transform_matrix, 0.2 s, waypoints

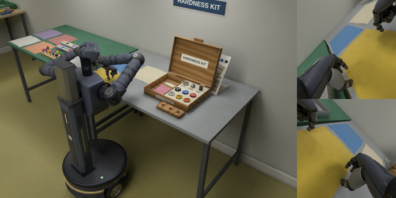R 358 153 30, 0 0 -100, 97 26 0, 21, tips 15 22 124, 15 72 125, 6 44 74, -10 40 66, -22 39 60. L 343 369 31, 1 0 -100, -99 17 -1, 21, tips 15 -22 125, 16 -72 125, 6 -44 74, -10 -41 66, -22 -39 59. Base. Camera -859 -1468 1123, 60 59 -55, 69 -72 -1
right matrix: -0.260 0.966 0.003 0.358 0.966 0.260 0.000 0.153 -0.001 0.003 -1.000 0.030; gripper: 0.021; thumb: 0.015 0.022 0.124; index: 0.015 0.072 0.125; middle: 0.006 0.044 0.074; ring: -0.010 0.040 0.066; little: -0.022 0.039 0.060
left matrix: -0.167 -0.986 0.013 0.343 -0.986 0.167 -0.001 0.369 -0.001 -0.013 -1.000 0.031; gripper: 0.021; thumb: 0.015 -0.022 0.125; index: 0.016 -0.072 0.125; middle: 0.006 -0.044 0.074; ring: -0.010 -0.041 0.066; little: -0.022 -0.039 0.059
base: 0.000 0.000 0.000

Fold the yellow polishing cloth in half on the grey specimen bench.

right matrix: -0.258 0.966 0.004 0.358 0.966 0.258 0.000 0.152 -0.001 0.004 -1.000 0.022; thumb: 0.015 0.022 0.125
left matrix: -0.160 -0.987 0.013 0.344 -0.987 0.160 -0.002 0.369 0.000 -0.013 -1.000 0.023; little: -0.021 -0.040 0.059
